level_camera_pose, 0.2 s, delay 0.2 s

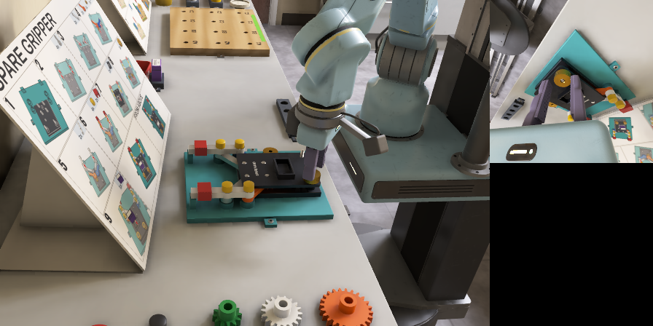R 128 426 631, 1 100 0, -47 0 -89, 31. Camera 1337, 4 55 83, 100 -7 0
R532607408501600500453500411031

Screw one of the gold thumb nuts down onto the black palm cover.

R535607408500600500535500406031
